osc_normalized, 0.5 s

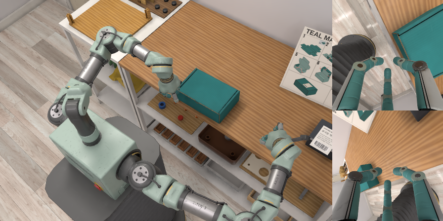R 509 -460 141, 56 38 -73, -73 -18 -66, 30, tips 0 -23 146, 20 12 146, -20 12 147. L 440 -7 134, 14 0 -99, 99 0 14, 25, tips 0 23 147, 17 -10 147, -16 -9 147. Base. Camera -184 -657 1346, 37 43 -83, 63 -77 -12

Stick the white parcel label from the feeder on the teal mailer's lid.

[0.134, -0.485, -0.142, 0.018, -0.479, 0.030, 0.58, 0.000, 0.000, 0.000, 0.000, 0.000, 0.000, 0.000, 0.000, 0.000, 0.000, 0.000, 0.000, 0.000, 0.000, 0.000, 0.75, 0.000, 0.006, 0.005, -0.019, 0.010, 0.002, 0.015, 0.008, 0.002, 0.000, 0.000, 0.000]
